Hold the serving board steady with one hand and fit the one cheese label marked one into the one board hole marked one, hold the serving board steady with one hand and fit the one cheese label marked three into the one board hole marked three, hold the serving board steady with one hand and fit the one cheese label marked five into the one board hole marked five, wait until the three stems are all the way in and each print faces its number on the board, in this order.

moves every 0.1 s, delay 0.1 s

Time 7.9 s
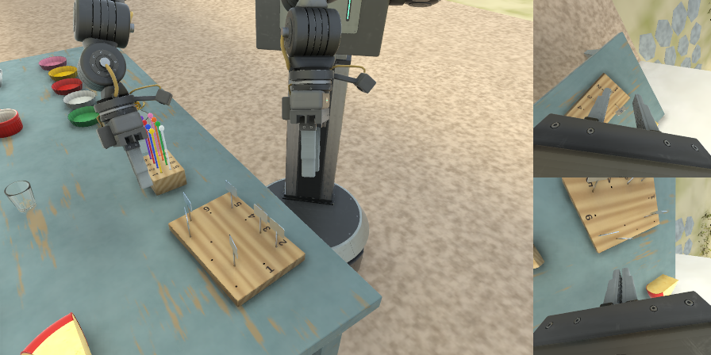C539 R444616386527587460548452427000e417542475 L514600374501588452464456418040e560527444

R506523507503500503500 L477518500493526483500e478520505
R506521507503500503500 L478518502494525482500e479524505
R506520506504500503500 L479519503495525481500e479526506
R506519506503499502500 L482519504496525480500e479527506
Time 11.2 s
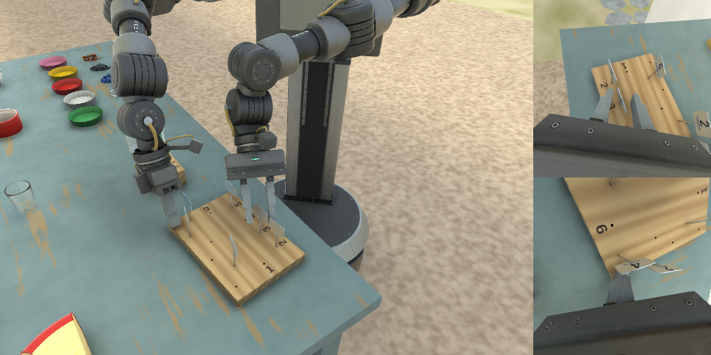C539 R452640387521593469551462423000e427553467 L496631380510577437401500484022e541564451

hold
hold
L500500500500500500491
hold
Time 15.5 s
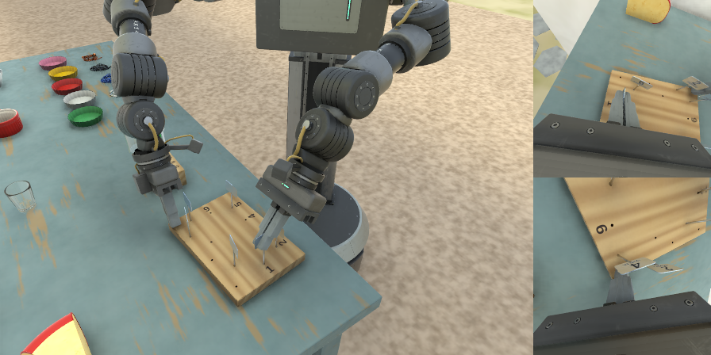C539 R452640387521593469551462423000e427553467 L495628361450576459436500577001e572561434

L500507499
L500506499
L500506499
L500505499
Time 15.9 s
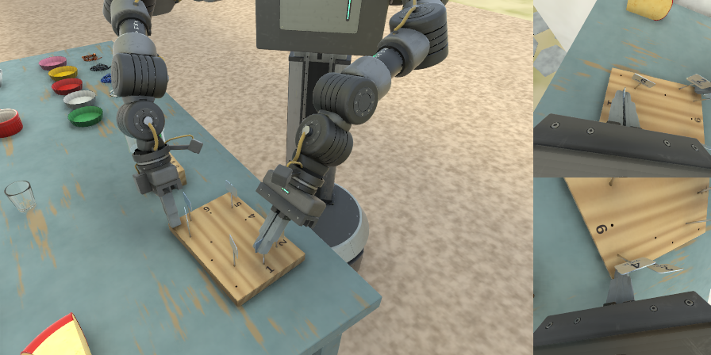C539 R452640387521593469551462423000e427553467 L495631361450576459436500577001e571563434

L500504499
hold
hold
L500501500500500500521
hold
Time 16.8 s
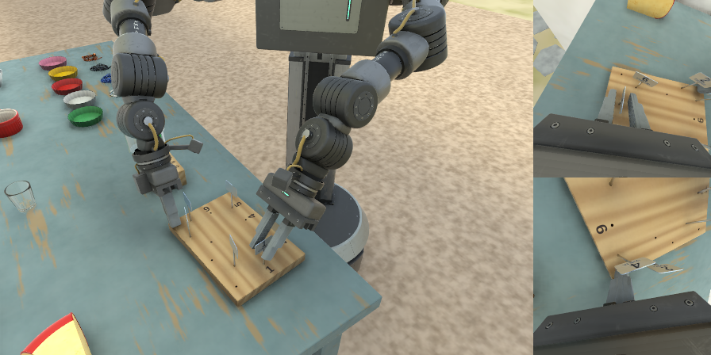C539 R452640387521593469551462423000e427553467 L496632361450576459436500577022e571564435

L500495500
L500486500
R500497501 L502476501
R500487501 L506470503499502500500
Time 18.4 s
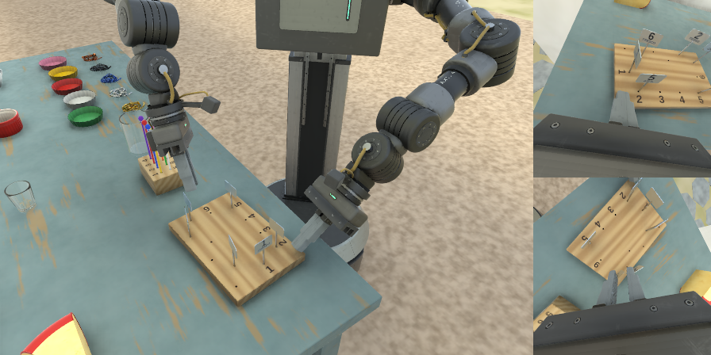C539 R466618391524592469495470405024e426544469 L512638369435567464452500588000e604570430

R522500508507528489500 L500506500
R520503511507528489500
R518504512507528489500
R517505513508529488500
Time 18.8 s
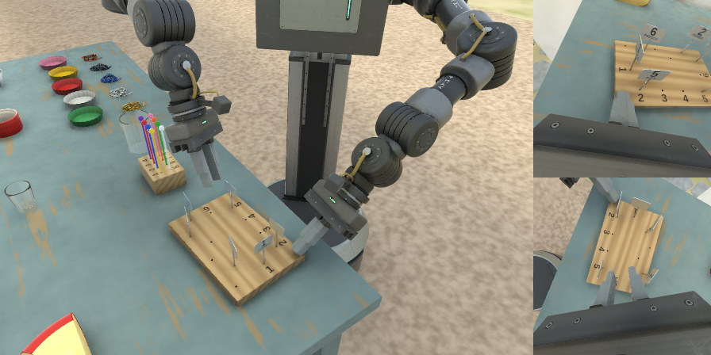C539 R475618394526591468453483413024e425549469 L512639369434566464452500588000e604571430

R516508511507526489500
R513514510506521491500
R509521507504514494500
R504526503502507497500e499516499
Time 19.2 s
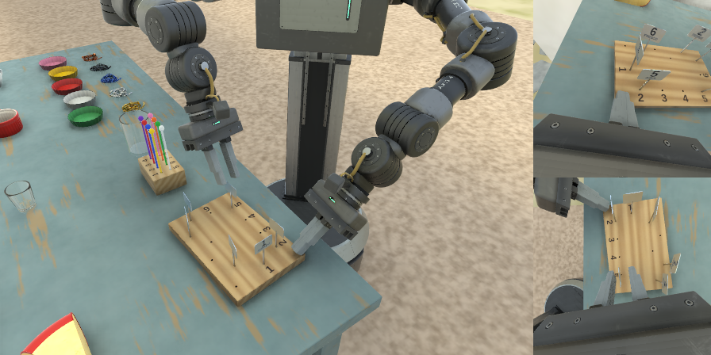C539 R481622399528590467425498433024e423555469 L512639369434566464452500588000e604571430

R501525500e501513499
R500519499e501509499
R500511499500499500496
hold
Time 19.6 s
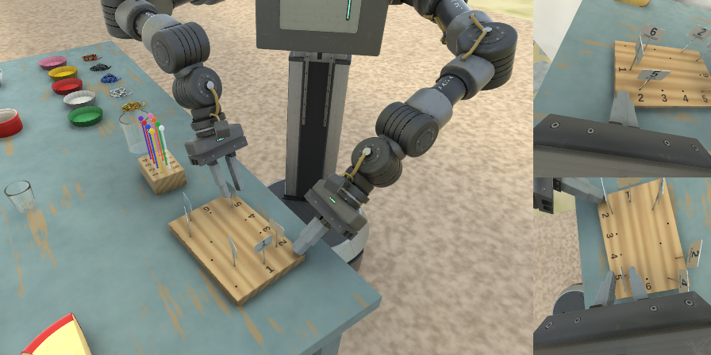C539 R481631399528590467423500436024e424560469 L512639369434566464452500588000e604571430

R500500500500500500492
hold
hold
hold
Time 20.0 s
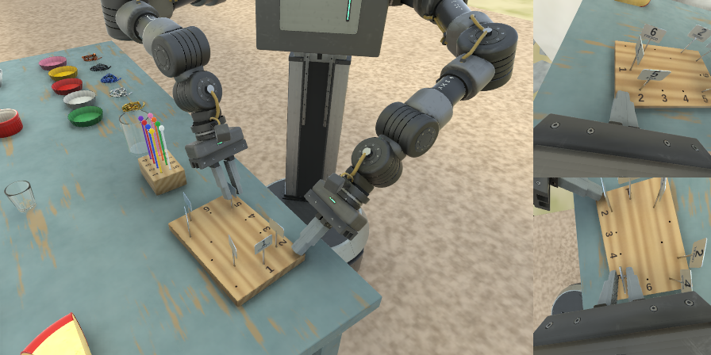C539 R481632399528590467423500436016e423560469 L512639369434566464452500588000e604571430

R499501499
R499501499500500500484
R499501500
hold
hold
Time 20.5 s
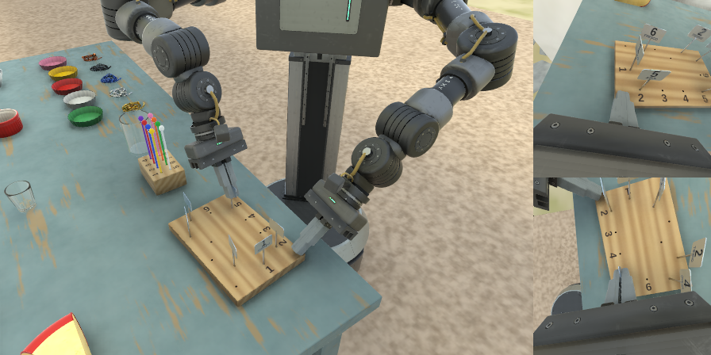C539 R481632399528590466423500436001e423560469 L512639369434566464452500588000e604571430

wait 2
R500498500
R500494500
R500488500
R500483499
R501478498
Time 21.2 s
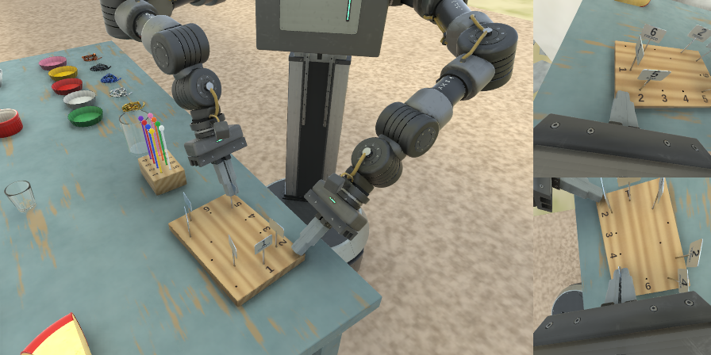C539 R481629399528590466423500436001e423557469 L512639369434566464452500588000e604571430

R505475495
R515480482
R525491471
R531498463
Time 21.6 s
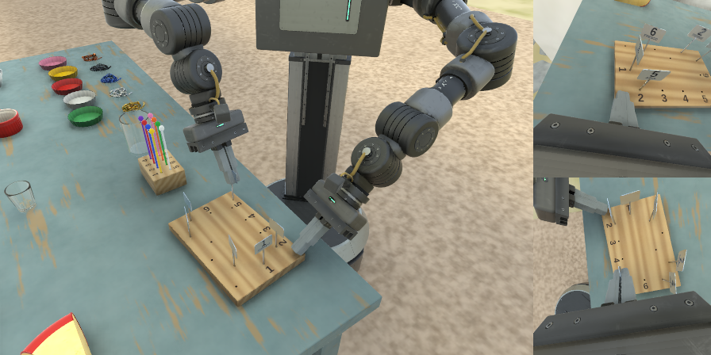C539 R485620395528590467423500436001e431553465 L512639369435566464452500588000e604571430

R531501464
R524509472
R514517483
R505519492
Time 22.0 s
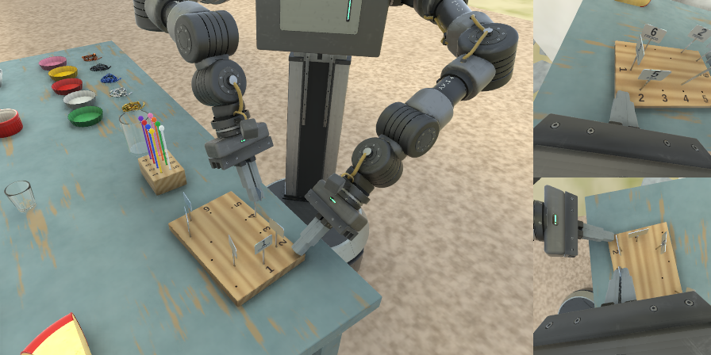C539 R496622382528590467423500436001e448554458 L512639369434566464452500588000e604571430

R501514497
R500508499
R500504500
hold
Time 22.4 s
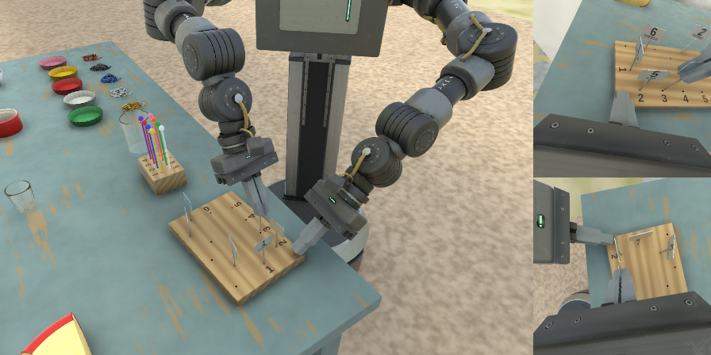C539 R496627381528590467423500436001e449557458 L512639369434566464452500588000e604571430

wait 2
R500501499
hold
R500502499
R500503500
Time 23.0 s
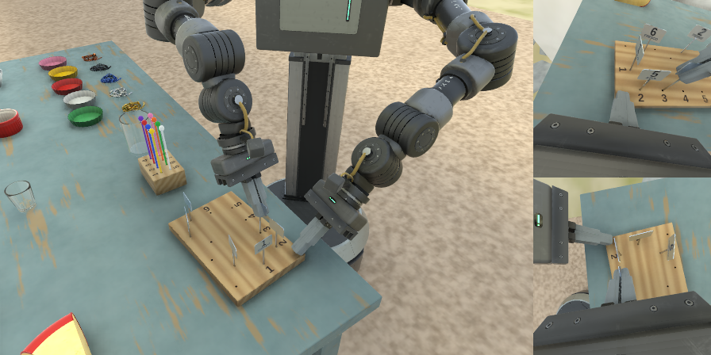C539 R496627381528590467423500436001e449557458 L512639369434566464452500588000e604571430

R500504500
R500504500
R500504499
R500505499
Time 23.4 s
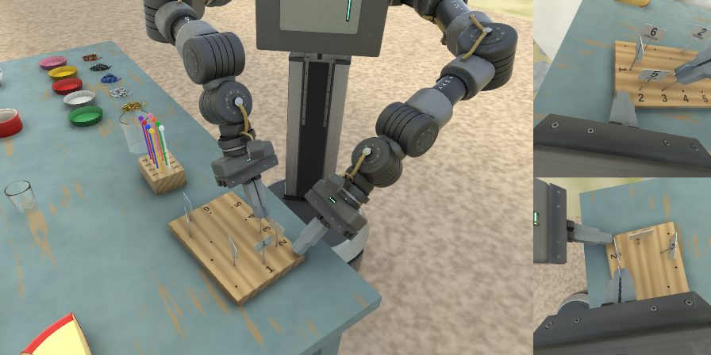C539 R496629381528590467423500436001e449558458 L512639369434566464452500588000e604571430

R500506500
R500507500
R500506500
R500505500
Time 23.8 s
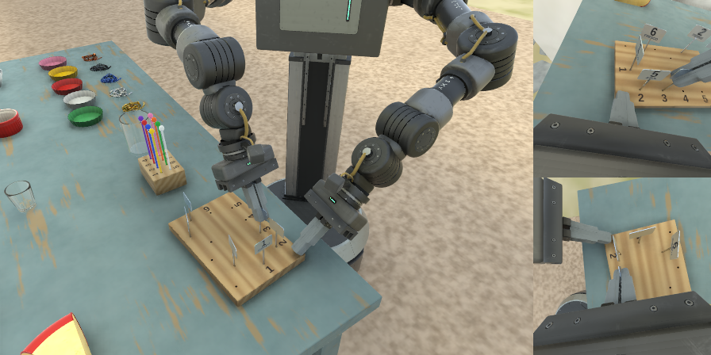C539 R496631381528590467423500436001e449559458 L512639369434566464452500588000e604571430

R500504500
hold
hold
R500502499500500500516
hold
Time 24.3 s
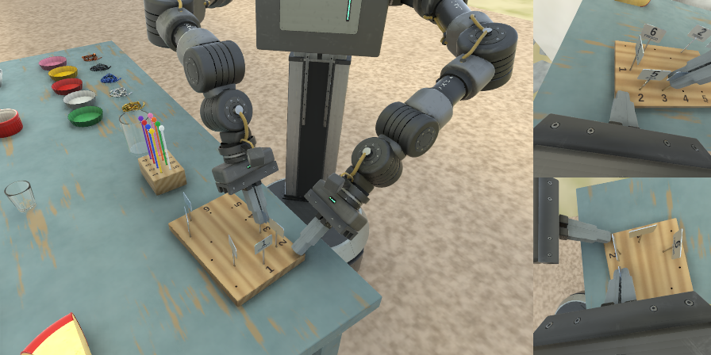C539 R496632381528590466423500436001e449560458 L512639369434566464452500588000e604571430

hold
hold
R500500500
Re500497499
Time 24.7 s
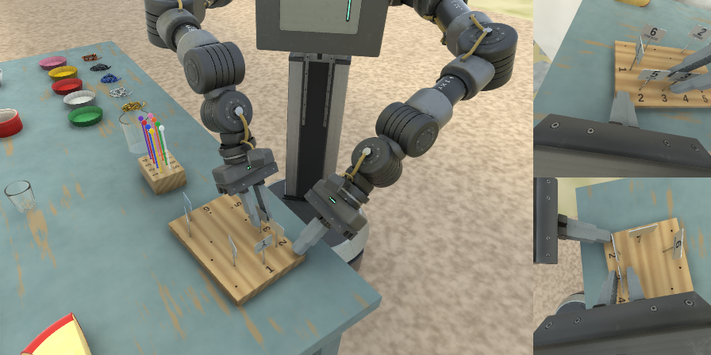C539 R496632381528590466423500436017e449560458 L512639369434566464452500588000e604571430

R502500497
R507500491
R512501487
R515500483
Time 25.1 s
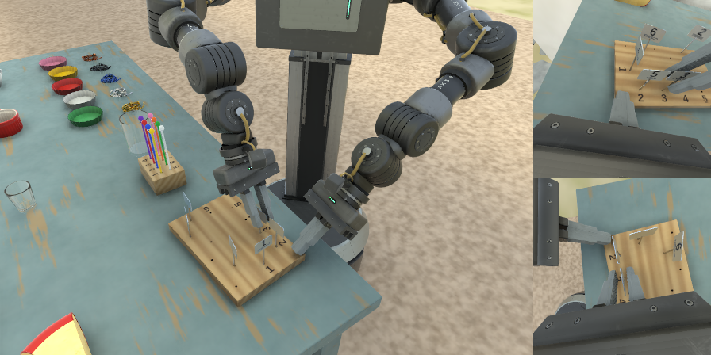C539 R498632379528590466423500436017e455559457 L512639369434566464452500588000e604571430

R514500483
R513500484
R508500489
R504500494
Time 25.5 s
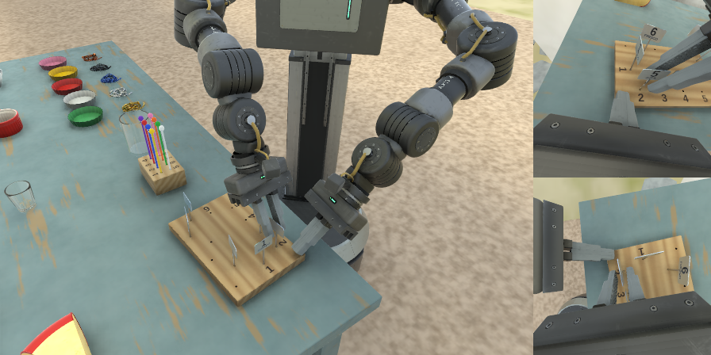C539 R504632372528590467423500436017e469560455 L512639369434566464452500588000e604571430

hold
hold
hold
hold
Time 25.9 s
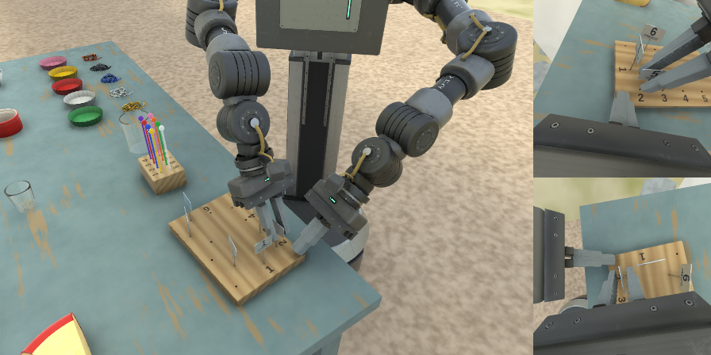C539 R504632372528590466423500436017e470560455 L512639369434566464452500588000e604571430

R500500500500500500495
hold
hold
hold
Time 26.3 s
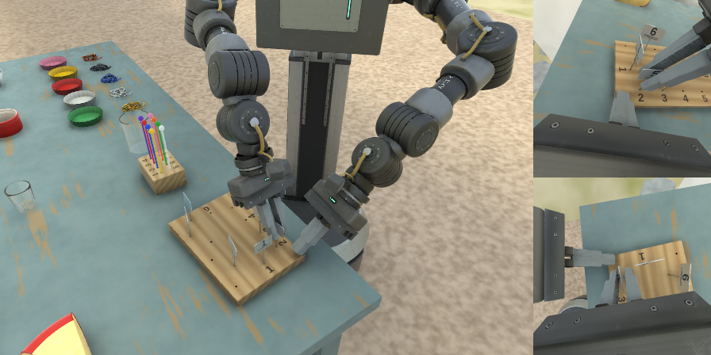C539 R504632372528590466423500436012e470560455 L512639369434566464452500588000e604571431

hold
hold
R500501499500500500488
hold
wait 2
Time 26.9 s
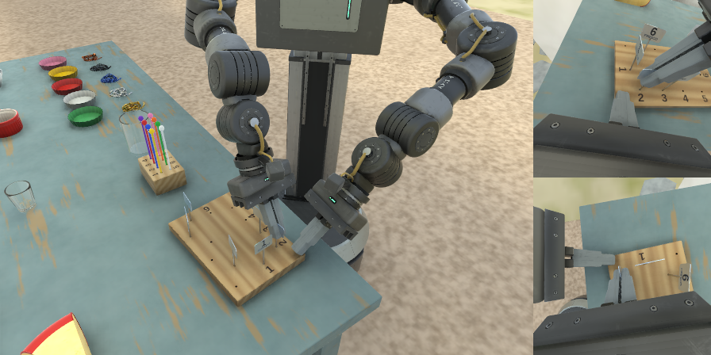C539 R504632372528590466423500436001e470560455 L512639369434566464452500588000e604571431

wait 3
R500498500
R500494500
R500489499
R500484499
R500473499
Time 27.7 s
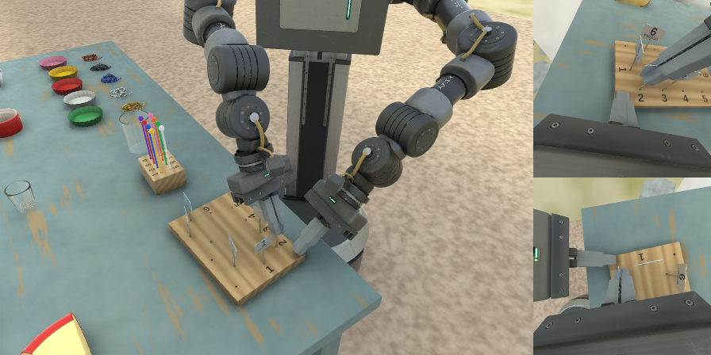C539 R504628372528590466423500436001e469557455 L512639369434566464452500588000e604571431

R499464501
R495457506
R489459513
R478473524e446480510
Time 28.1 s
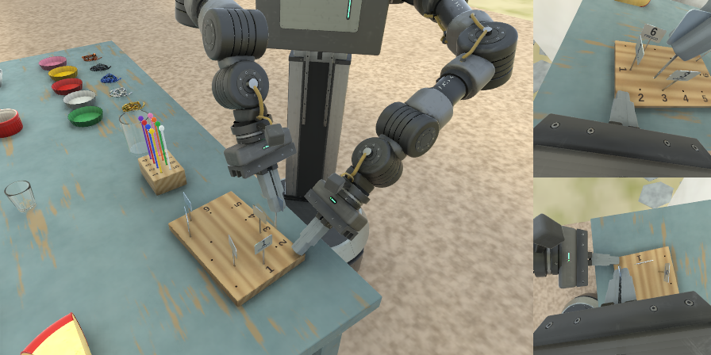C539 R502612374528590466423500436001e462547456 L512639369434566464452500588000e604571431

R468489536e431492515
R462499544
R461502544
R465512540
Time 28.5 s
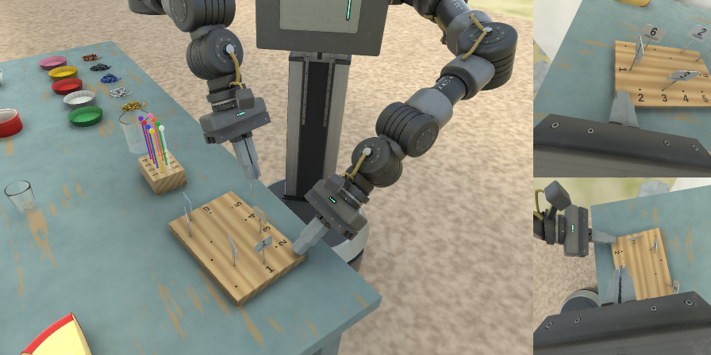C539 R488609390528590465423499436001e434546464 L512639369434566464452500588000e604571430

R473522532
R484534520
R494541508
R499536501
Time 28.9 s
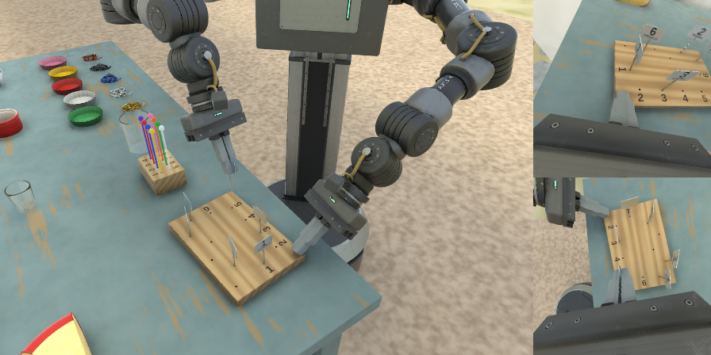C539 R481621400528590466423500436001e423555469 L512639369434566464452500588000e604571430

R500524499
R500512500e500504499
R500505500
hold
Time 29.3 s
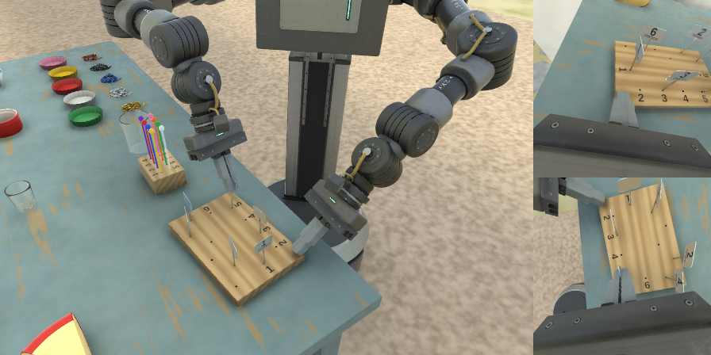C539 R481627400528590466423500436001e423558469 L512639369434566464452500588000e604571430

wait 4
R500501499
R499502499
hold
R500503500
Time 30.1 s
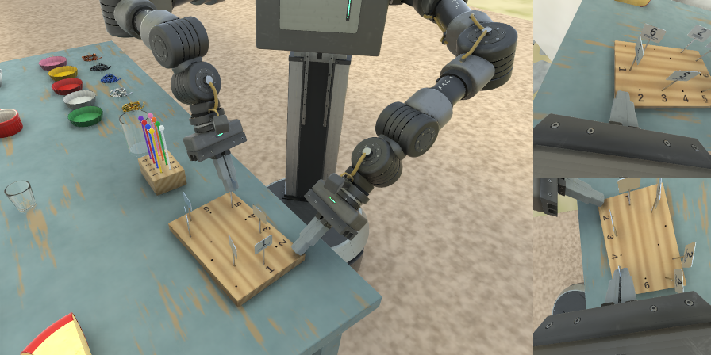C539 R481628399528590466423500436001e423558469 L512639369434566464452500588000e604571430

R500503500
R500504500
R500505499
R500506499
